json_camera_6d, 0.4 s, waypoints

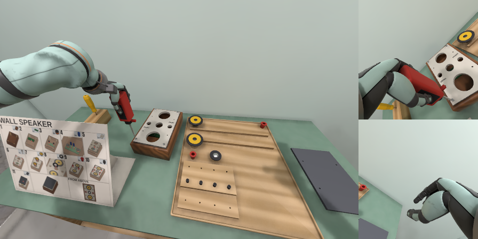R 535 -19 303, 15 48 87, 30 -85 42, 9, tips 13 24 104, 13 55 106, 5 37 62. L -196 -45 447, 4 74 67, -14 67 -73, 36, tips 12 -15 104, 17 -63 106, 3 -63 106. Base. Head 9 29. Camera 523, -4 -74 -67
{"right": {"position": [0.535, -0.019, 0.303], "rotation": [-0.941, -0.203, 0.270, 0.305, -0.854, 0.421], "gripper": 0.009, "thumb": [0.013, 0.024, 0.104], "index": [0.013, 0.055, 0.106], "middle": [0.005, 0.037, 0.062]}, "left": {"position": [-0.196, -0.045, 0.447], "rotation": [0.989, 0.065, -0.131, -0.140, 0.668, -0.730], "gripper": 0.036, "thumb": [0.012, -0.015, 0.104], "index": [0.017, -0.063, 0.106], "middle": [0.003, -0.063, 0.106]}, "base": [0.000, 0.000, 0.000], "head": [0.152, 0.500]}

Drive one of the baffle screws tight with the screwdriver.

{"right": {"position": [0.535, -0.020, 0.303], "rotation": [-0.941, -0.203, 0.270, 0.305, -0.854, 0.421], "gripper": 0.009, "thumb": [0.012, 0.023, 0.105], "index": [0.013, 0.055, 0.106], "middle": [0.005, 0.037, 0.062]}, "left": {"position": [-0.195, -0.043, 0.448], "rotation": [0.990, 0.063, -0.124, -0.134, 0.668, -0.732], "gripper": 0.021, "thumb": [0.013, -0.041, 0.097], "index": [0.017, -0.045, 0.101], "middle": [0.003, -0.052, 0.102]}, "base": [0.000, 0.000, 0.000], "head": [0.151, 0.500]}
